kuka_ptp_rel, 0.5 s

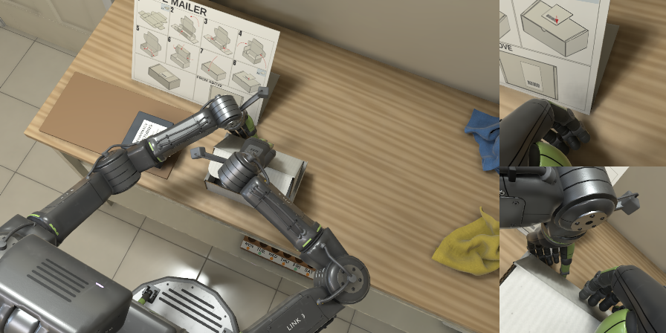R joints 80 29 -76 107 53 -90 67, 503 -58 980, -5 -2 -100, 99 11 -5, 68, tips 15 5 124, 21 89 125, 4 88 125, -13 89 121, -26 87 110. L joints 61 0 -46 53 31 -85 94, 634 -1 858, -5 -55 -84, -59 -66 46, 38, tips 15 -20 124, 21 -73 125, 4 -73 125, -12 -73 122, -28 -76 109. Torso joints 409. Base. Camera 126 -263 2058, 32 18 -93, 48 -88 0

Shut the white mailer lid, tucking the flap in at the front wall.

R: PTP_REL {A1 -2.06, A2 1.95, A3 -2.16, A4 5.95, A5 -10.62, A6 2.53, A7 4.11}
R: GRIP(42.2)
R: SET_thumb({thumb_x -0.3, thumb_y 11.9, thumb_z -0.1})
R: SET_index({index_x -0.1, index_y -14.2, index_z 0.0})
R: SET_middle({middle_x 0.0, middle_y -13.5, middle_z 0.0})
R: SET_ring({ring_x 0.0, ring_y -13.7, ring_z 0.1})
R: SET_little({little_x -0.1, little_y -10.8, little_z -0.3})
L: PTP_REL {A1 -0.50, A2 0.48, A3 0.05, A4 1.49, A5 -0.08, A6 -0.69, A7 0.38}
L: GRIP(38.0)
